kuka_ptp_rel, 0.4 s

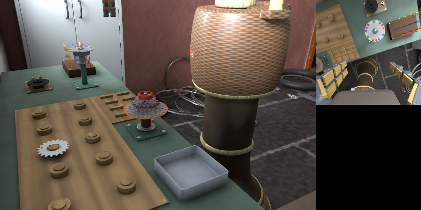R joints 9 10 31 101 0 38 -9, 534 -74 299, 0 0 -100, 0 -100 0, 132. Torso joints 393. Camera 554 1088 421, -17 -90 -41, -98 18 0

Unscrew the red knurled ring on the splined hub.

PTP_REL {A1 -1.15, A2 -0.19, A3 0.28, A4 0.39, A5 -0.10, A6 -0.43, A7 4.21}
GRIP(92.0)
